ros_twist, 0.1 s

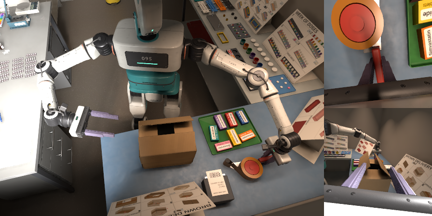R 471 -105 306, -1 99 -14, 100 1 0, 76. L 452 650 18, 0 0 -100, -95 -32 0, 22. Base. Camera 858 155 1086, -54 -7 -84, -10 99 -1

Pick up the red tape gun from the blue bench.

right_twist: {linear: {x: 0.000, y: 0.000, z: 0.000}, angular: {x: 0.00, y: 0.00, z: 0.00}}
right_gripper: {position: 0.076}
left_twist: {linear: {x: 0.000, y: 0.000, z: 0.051}, angular: {x: 0.00, y: 0.00, z: 0.00}}
left_gripper: {position: 0.000}
cmd_vel: {linear: {x: 0.000, y: 0.000}, angular: {z: 0.00}}
